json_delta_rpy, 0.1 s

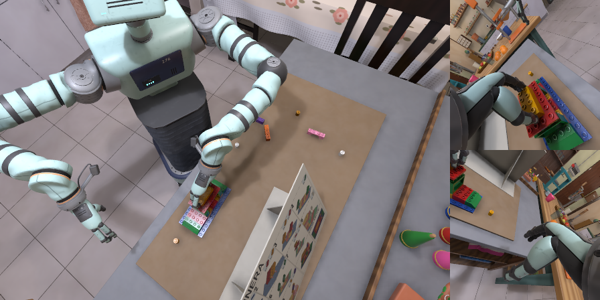R 519 -353 150, 0 0 -100, 100 0 0, 76, tips 12 -5 104, 17 84 105, 3 84 105. L 573 -74 115, 0 -1 -100, -53 85 0, 57, tips 7 -8 104, 18 -77 107, 4 -78 105. Base. Camera 802 -76 819, -41 17 -90, 50 86 -6

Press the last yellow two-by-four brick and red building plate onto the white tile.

{"left": {"grip": 0.52}}
